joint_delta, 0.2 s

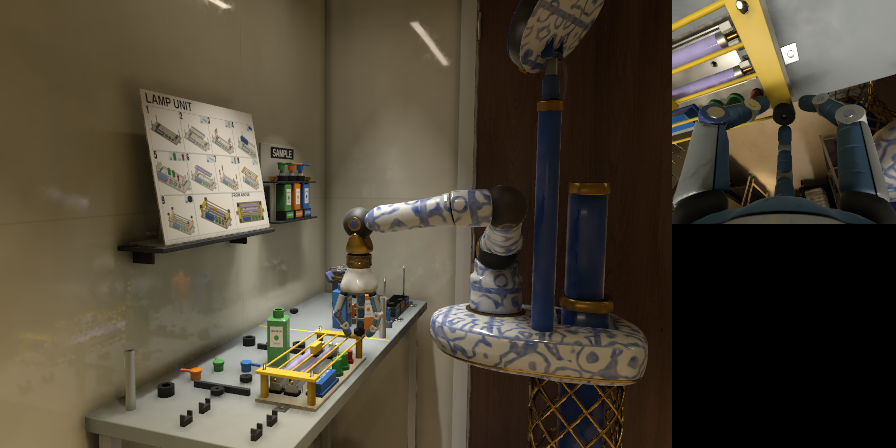R joints -103 66 -86 105 68 80 138, 346 345 77, -1 0 -100, -74 -67 0, 39, tips 0 -27 146, 24 13 146, -23 15 147. Torso joints 527. Base. Camera -34 1514 430, 35 -93 -8, -94 -35 0

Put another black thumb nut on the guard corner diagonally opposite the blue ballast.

R500498498498497502501499t500500500i500500500m499499500 B500500500
